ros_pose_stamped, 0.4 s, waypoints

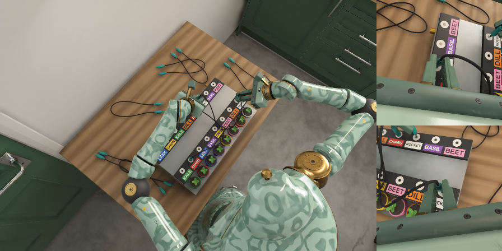R 470 -303 119, 54 44 -72, 64 -77 1, 12. L 568 -166 117, 17 -70 -70, -97 -25 1, 12. Base. Camera 291 176 1030, 22 -24 -95, -63 -77 5
right_pose: {position: {x: 0.4701, y: -0.3031, z: 0.1192}, orientation: {x: -0.872, y: -0.316, z: -0.354, w: 0.122}}
right_gripper: {position: 0.0124}
left_pose: {position: {x: 0.5684, y: -0.1662, z: 0.1173}, orientation: {x: 0.728, y: -0.564, z: 0.303, w: 0.243}}
left_gripper: {position: 0.0120}
base: {forward: 0.0000, left: 0.0000, turn_left: 0.000}

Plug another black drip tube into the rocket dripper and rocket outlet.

right_pose: {position: {x: 0.4690, y: -0.3065, z: 0.1119}, orientation: {x: -0.872, y: -0.316, z: -0.354, w: 0.121}}
right_gripper: {position: 0.0004}
left_pose: {position: {x: 0.5684, y: -0.1640, z: 0.1103}, orientation: {x: 0.730, y: -0.563, z: 0.300, w: 0.246}}
left_gripper: {position: 0.0002}
base: {forward: -0.0001, left: 0.0000, turn_left: 0.000}
